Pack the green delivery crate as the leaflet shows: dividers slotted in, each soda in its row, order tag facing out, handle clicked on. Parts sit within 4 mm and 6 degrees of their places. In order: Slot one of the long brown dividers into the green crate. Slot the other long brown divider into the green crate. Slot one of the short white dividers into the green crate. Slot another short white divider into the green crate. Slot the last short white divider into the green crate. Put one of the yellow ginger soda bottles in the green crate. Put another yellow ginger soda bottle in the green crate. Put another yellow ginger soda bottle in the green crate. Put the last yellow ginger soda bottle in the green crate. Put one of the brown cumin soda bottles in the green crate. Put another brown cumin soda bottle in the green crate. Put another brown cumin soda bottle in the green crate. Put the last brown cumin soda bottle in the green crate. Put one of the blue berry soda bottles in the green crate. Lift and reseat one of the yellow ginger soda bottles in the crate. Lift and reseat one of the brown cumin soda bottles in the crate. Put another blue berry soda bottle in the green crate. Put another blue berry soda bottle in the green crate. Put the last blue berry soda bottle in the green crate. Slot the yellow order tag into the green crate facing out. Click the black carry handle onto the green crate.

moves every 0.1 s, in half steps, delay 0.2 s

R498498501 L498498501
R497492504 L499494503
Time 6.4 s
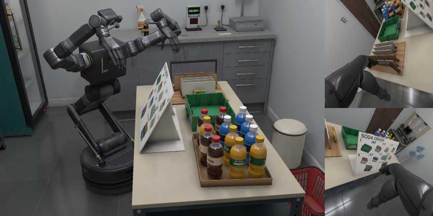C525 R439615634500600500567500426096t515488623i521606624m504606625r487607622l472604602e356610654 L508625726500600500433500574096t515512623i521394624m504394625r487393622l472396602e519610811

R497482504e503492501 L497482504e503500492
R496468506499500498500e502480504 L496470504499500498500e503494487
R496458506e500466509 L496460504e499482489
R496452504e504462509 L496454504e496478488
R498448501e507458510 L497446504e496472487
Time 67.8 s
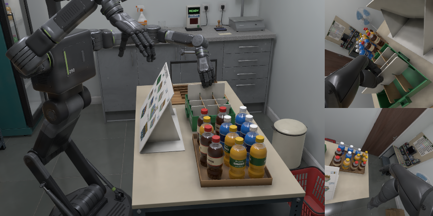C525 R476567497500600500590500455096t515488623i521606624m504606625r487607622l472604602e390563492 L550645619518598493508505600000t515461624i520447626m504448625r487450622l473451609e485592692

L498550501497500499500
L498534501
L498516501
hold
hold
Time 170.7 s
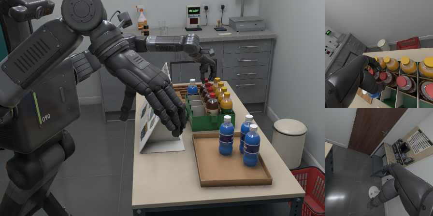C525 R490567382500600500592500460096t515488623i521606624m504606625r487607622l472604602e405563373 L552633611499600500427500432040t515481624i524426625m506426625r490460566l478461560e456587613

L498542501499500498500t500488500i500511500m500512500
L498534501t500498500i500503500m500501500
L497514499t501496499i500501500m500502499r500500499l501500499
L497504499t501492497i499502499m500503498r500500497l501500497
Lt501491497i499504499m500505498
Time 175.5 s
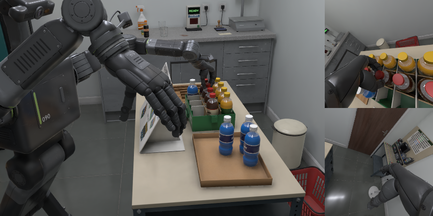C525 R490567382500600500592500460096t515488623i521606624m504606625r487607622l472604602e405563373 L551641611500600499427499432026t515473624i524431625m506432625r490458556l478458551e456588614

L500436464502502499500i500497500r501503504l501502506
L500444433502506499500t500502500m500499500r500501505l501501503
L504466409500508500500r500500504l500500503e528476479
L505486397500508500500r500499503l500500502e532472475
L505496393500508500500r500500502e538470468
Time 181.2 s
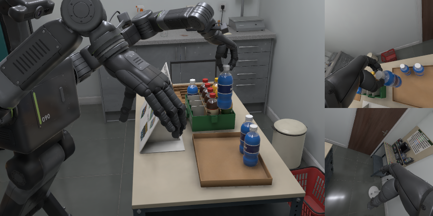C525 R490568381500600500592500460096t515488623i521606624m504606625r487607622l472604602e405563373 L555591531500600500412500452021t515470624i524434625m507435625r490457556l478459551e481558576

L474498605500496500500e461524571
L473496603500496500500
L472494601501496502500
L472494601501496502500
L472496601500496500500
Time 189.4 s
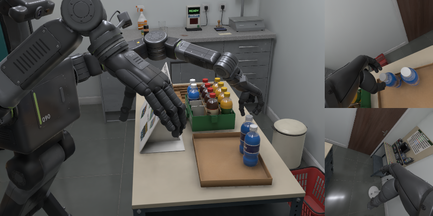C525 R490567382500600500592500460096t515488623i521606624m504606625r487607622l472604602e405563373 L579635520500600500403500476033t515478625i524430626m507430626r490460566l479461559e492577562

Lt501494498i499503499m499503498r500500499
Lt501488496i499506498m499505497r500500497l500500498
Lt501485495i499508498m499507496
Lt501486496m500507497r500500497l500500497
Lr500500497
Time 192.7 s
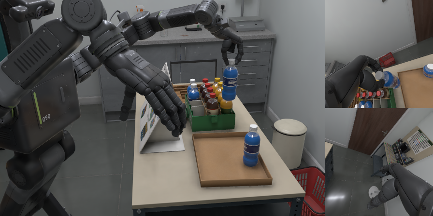C525 R490567382500600500592500460096t515488623i521606624m504606625r487607622l472604602e405563373 L563591547501600499406500467021t515472624i524436625m506436625r490458556l478459551e478560583

L443494593500492500500e452532571
L443494593500492500500e452536564
L443496593501490502500
L443496596501488502500
L445500592501488502500
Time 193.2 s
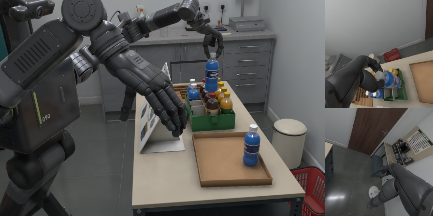C525 R490567382500600500592500460096t515488623i521606624m504606625r487607622l472604602e405563373 L549591572501600499409500459021t514471624i524436625m506436625r490457556l478459551e465568603

L452524579500492500500
L460552563502494499500
L476574537
L490582512501500502500
L497570499
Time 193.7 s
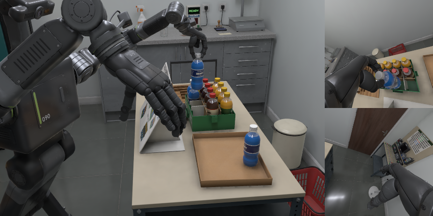C525 R490567382500600500592500460096t515488623i521606624m504606625r487607622l472604602e405563373 L536599593501600500413501451021t514471624i524436625m506436625r490457556l478459551e453583615

L498550496
L496524497
hold
hold
hold
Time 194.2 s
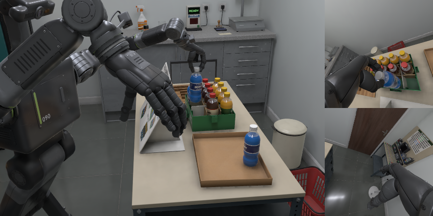C525 R491567382500600500592500460096t515488623i521606624m504606625r487607622l472604602e405563373 L536614594500600500412500452021t514471624i524436625m506436625r490457556l478459551e448591618

hold
hold
L498494496t502487497i499508498m500507497
hold
hold
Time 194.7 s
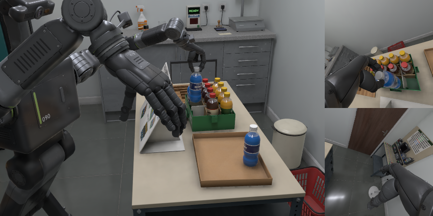C525 R490567382500600500592500460096t515488623i521606624m504606625r487607622l472604602e405563373 L536614594500600500412500452021t514471624i524436625m506436625r490457556l478459551e448591618

hold
L499504498501500497500
L499514498502500495500
L497528499
L497542499501500497500
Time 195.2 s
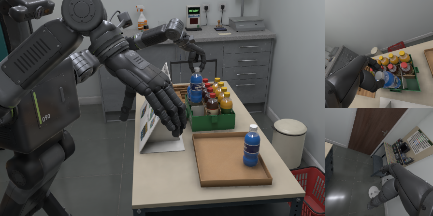C525 R490567382500600500592500460096t515488623i521606624m504606625r487607622l472604602e405563373 L536615593501600500412501452021t514472624i524437625m507436625r490457556l478459551e448591618

L497558499
L496566497
L496564497
L497558499
L497546499
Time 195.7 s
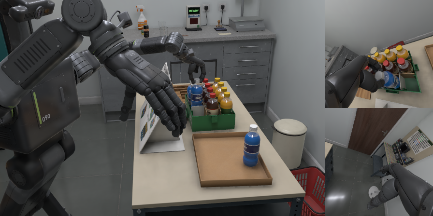C525 R490567382500600500592500460096t515488623i521606624m504606625r487607622l472604602e405563373 L536629593502600501412503452021t514472624i524437625m507436625r490457556l478459551e445594619

L497534499
L497520499t503486497i498507498
L497508499
hold
hold
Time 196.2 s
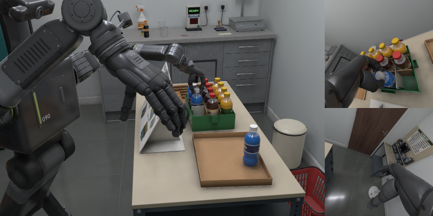C525 R490567382500600500592500460096t515488623i521606624m504606625r487607622l472604602e405563373 L537640594503600501412503452021t515472624i524436625m507436625r490457556l478459551e444596620

hold
hold
L497498499
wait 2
L497502499t500493498i499504499m500503499
Lt500501500i500501500m500501500
Li500499500m500499500
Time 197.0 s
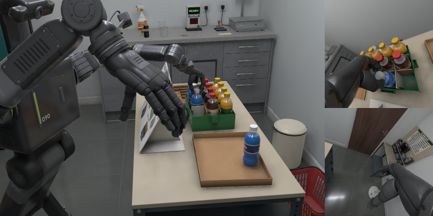C525 R490567382500600500592500460096t515488623i521606624m504606625r487607622l472604602e405563373 L536640594503600501412503452021t515472625i523436625m507436625r490457556l478459551e444596620

Lt500501500i500498500m500498500
L497498499t500501500i500497500m500497500
L499490498t500503500i500497500m500497500
L498468496t500507500i500492500m500492500r500501504l500500502
L500446491l500501503
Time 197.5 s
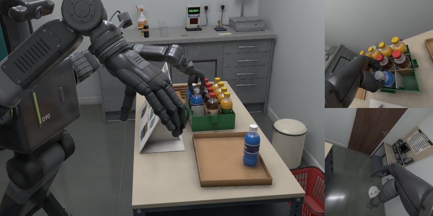C525 R490567382500600500592500460096t515488623i521606624m504606625r487607622l472604602e405563373 L536641594503600501412503452026t515474625i524433626m507433625r490457556l478459551e444596620

L510438466500502500500r500502507l501502506
L524444437501504502500
L536466415501506502500r500500503l500500503
L541486403500508500500r500500502l500500502
L540498400500508500500r500500502
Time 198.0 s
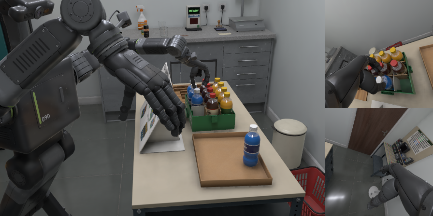C525 R490567382500600500592500460096t515488623i521606624m504606625r487607622l472604602e405563373 L540629585502600501412502453040t515481625i524426626m507426625r490460563l479461557e449591617

L540498397500508500500e568452444
L540496400500508500500r500500501l500500501e566450436
L540496400500508500500
L540496400500508500500
L540498400498508501500
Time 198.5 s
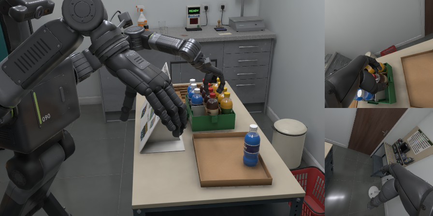C525 R491567382500600500592500460096t515488623i521606624m504606625r487607622l472604602e405563373 L552628559501600501408502460040t515481625i524426626m507426625r490459565l478461559e468578604

L540498400498508501500
L540498400500506500500
L540496400499506498500
L539496398499508498500e540492404
L540496400500508500500e534494398
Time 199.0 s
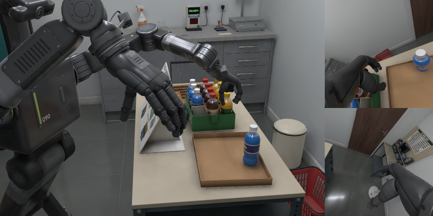C525 R490567382500600500592500460096t515488623i521606624m504606625r487607622l472604602e405563373 L564629532500600501406500466040t515481625i524426626m507426625r490459566l478461559e483572582

L539498403500508500500
L535500409499508498500
L532506421499508498500
L522518445
L512528470
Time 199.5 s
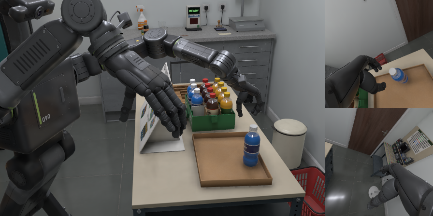C525 R490568381500600500592500460096t515488623i521606624m504606625r487607622l472604602e405563373 L575629506499600500404499473040t515481625i524426626m507426625r490459566l478461559e492573556

L504520489
hold
hold
hold
hold
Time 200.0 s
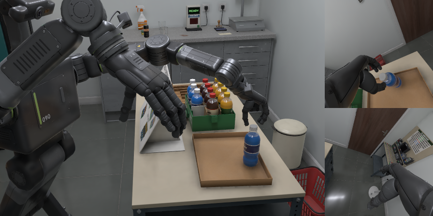C525 R490567382500600500592500460096t515488623i521606624m504606625r487607622l472604602e405563373 L578634500500600500403500475040t515481625i524426626m507426625r490459566l478461559e494577546

hold
L499498503
L498498505
hold
hold
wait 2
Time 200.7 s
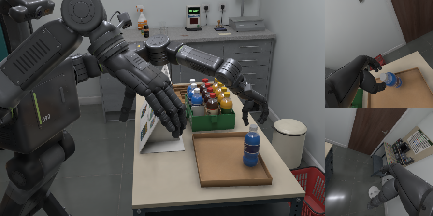C525 R490567382500600500592500460096t515488623i521606624m504606625r487607622l472604602e405563373 L578634500500600500403500475040t515481625i524426626m507426625r490459566l478461559e494577547

L496520500t500494500i500506500m500506500
L496542500t500488500i500512500m500511500
L496538500t500491500i500509500m500509500
L498516501t500495499i500502499m499502499
L496502502t501493497i499501498m499501498r500500498l501500498
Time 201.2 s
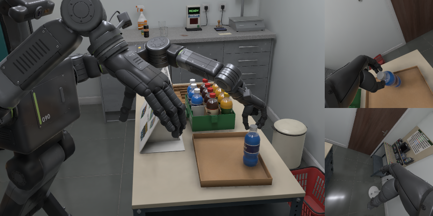C525 R490567381500600500592500460096t515488623i521606624m504606625r487607622l472604602e405563373 L577639500500600500403500475025t515473625i524434626m507433626r490459566l478461559e494579547

L496500502t501488496i499504498m500503498r500500497
Lt501490497m500504498r500500497l501499497
Lt501490498i499507499m500506499r500500497
Lr500500497l500500498
Li499508498r500500497l500500498
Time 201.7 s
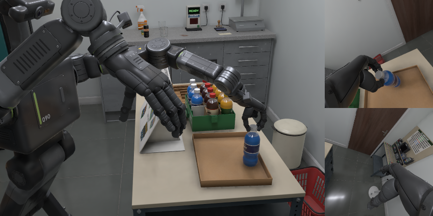C525 R490567382500600500592500460096t515488623i521606624m504606625r487607622l472604602e405563373 L577641500500600500403500475021t515470623i523433625m506434624r490459563l479460557e494580547

Lt501489497r500500497l500500498
hold
L498494501i499506499m500505498r500499497l500499498
L496476502e499482494
L496448502e496472497
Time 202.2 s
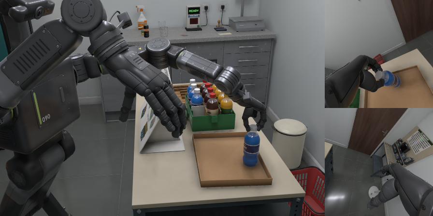C525 R490567382500600500592500460096t515488623i521606624m504606625r487607622l472604602e405563373 L577640500500600500403500475021t515470624i523435625m506435625r490460559l479460554e494580547

L497414499r500499499l500499498e494464496
L496394502e492460493
L496382500e489456487
L496382502e488456481
L495386507
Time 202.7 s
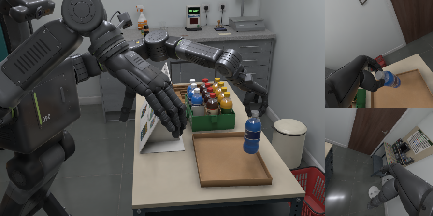C525 R490568382500600500592500460096t515488623i521606624m504606625r487607622l472604602e405563373 L577622500500600500403500475021t515470624i523434625m506435625r490458556l478458551e493573547

L487392520
L471424550500496500500
L458454581500492500500
L450478601500490500500e477478603
L447490605500490500500
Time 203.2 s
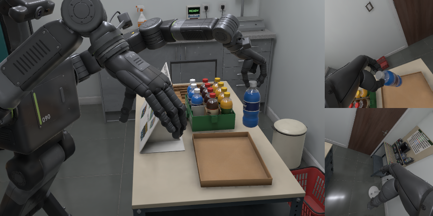C525 R490568381500600500592500460096t515488623i521606624m504606625r487607622l472604602e405563373 L573598507500600500404500473021t515470624i523434625m506435625r490458556l478458551e490561549

L446498603501490502500
L447500600499490503500t500489497i499507498r499499499
L448498597499490503500
L448496597500490500500e458518586
L446496598500490500500e453518581
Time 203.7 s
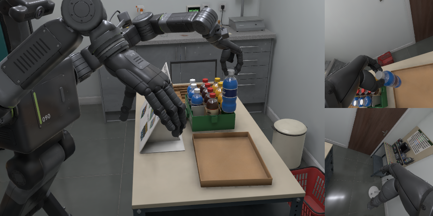C525 R490567382500600500592500460096t515488623i521606624m504606625r487607622l472604602e405563373 L560597534500600500407500464021t515470624i523434625m506435625r490457556l478458551e481560578

L446496598501490502500
L446496598501490502500
L448498597501492502500
L447504596501490502500
L451516589500490500500
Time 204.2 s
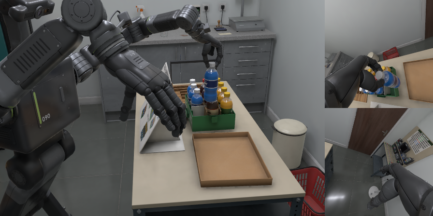C525 R490567382500600500592500460096t515488623i521606624m504606625r487607622l472604602e405563373 L546597560500600499410500456021t515470624i523435625m506435625r489457556l478458550e468567600

L464544563502494499500
L479566535
L490566512501500502500
L496550500
L496526497
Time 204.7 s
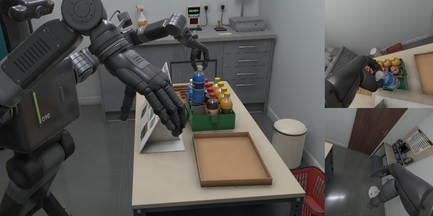C525 R490567382500600500592500460096t515488623i521606624m504606625r487607622l472604602e405563373 L537608578500600500413500451021t515470624i523435625m506435625r489457556l478458550e456581613

hold
hold
hold
hold
hold
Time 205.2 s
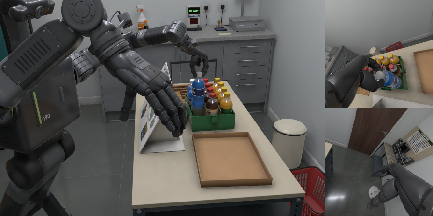C525 R490567382500600500592500460096t515488623i521606624m504606625r487607622l472604602e405563373 L537614577500600500413500451021t515470624i523435625m506435625r489457556l478458550e455584614

L498494496
hold
L496494497
hold
hold
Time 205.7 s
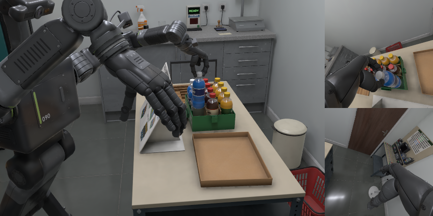C525 R491567382500600500592500460096t515488623i521606624m504606625r487607622l472604602e405563373 L537614577500600500413500451021t515470624i523435625m506435625r489457556l478458550e455584614

L497504499501500497500
L498514501
L496528502501500497500
L496540500
L495556498
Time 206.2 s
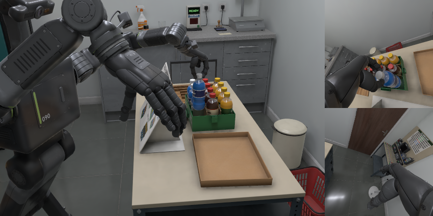C525 R490567382500600500592500460096t515488623i521606624m504606625r487607622l472604602e405563373 L537616578501600500413501451021t515470624i523435625m506435625r489457556l478458550e455585614

L496564497
L496564497
L497558499
L497548499
L497534499
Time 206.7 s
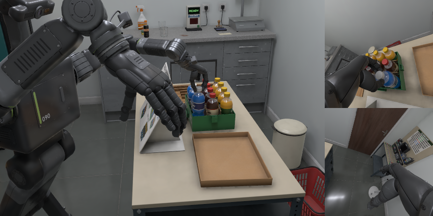C525 R491567382500600500592500460096t515488623i521606624m504606625r487607622l472604602e405563373 L537633577501600500413501451021t515470624i523435625m506435625r489457556l478458550e453588615

L497518499
L497508499
hold
L496498500
hold
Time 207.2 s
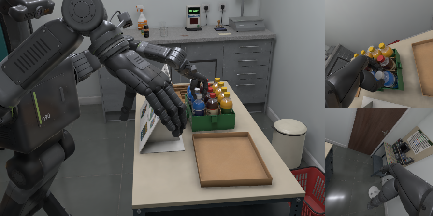C525 R490567382500600500592500460096t515488623i521606624m504606625r487607622l472604602e405563373 L537640577501600500413501451021t514470624i523435625m506435625r489457556l478458550e453589616

L497498499
L496500497t500492498i500505499m500503499
Lt500497500i500502500m500501500
L497502499t500501500i500499500m500499500
Lt500501500i499499500m500499500
Lt500502500i499498500m500498500
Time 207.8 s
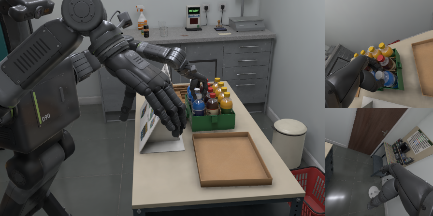C525 R490567382500600500592500460096t515488623i521606624m504606625r487607622l472604602e405563373 L537640577502600500413501451021t514471624i524434625m506434625r489457556l478458550e453589616

L497496499t500502500i500498500m500498500
L497488499t500506500i500494500m500494500r500501501l500501501
L497468499t501507500i500494500m500494500r500501502l501503503
L497446499t501506500r500500505l500501504
L498424501500504500500r500501504l501502504
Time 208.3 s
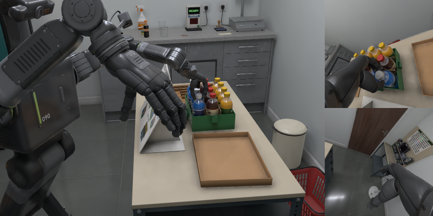C525 R490567382500600500592500460096t515488623i521606624m504606625r487607622l472604602e405563373 L537640578501600500413501451029t514475624i523430626m506430625r490457556l478458551e453589616

L498412505500510500500i501499500r500501507l501501506
L497428508501528502500l501501504
L497446508501546502500r500501503
L496448511500554500500r500500502l500500501
L496440515500554500500r500500501
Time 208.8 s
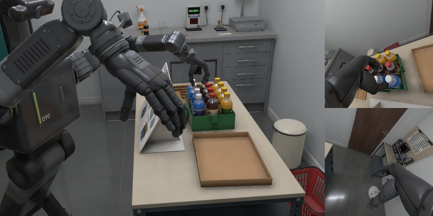C525 R490567382500600500592500460096t515488623i521606624m504606625r487607622l472604602e405563373 L537623579501600500408501460040t515480624i524426626m506426625r490459564l479461558e451589616

L496436515500554500500
L497436513500554500500
L499438512500552500500
L498446510502546499500
L498456510502536499500
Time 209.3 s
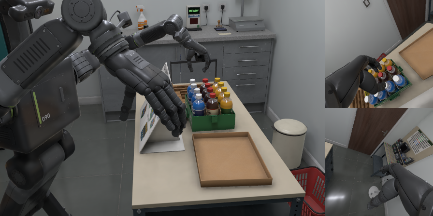C525 R490567382500600500592500460096t515488623i521606624m504606625r487607622l472604602e405563373 L537608583500600500400500509040t515481624i524426626m506426625r490459566l478461559e448590618

L497466508500528500500
L496480502
L497492499500504500500
hold
hold
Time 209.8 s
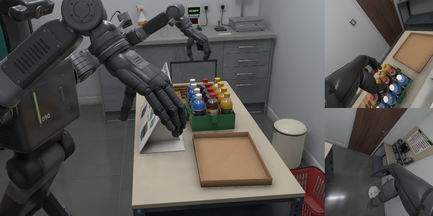C525 R490567382500600500592500460096t515488623i521606624m504606625r487607622l472604602e405563373 L537598585500600500407500538040t515481624i524426626m506426625r490459566l478461559e450587617

hold
hold
hold
L497500499
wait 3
B499502503
B497509511
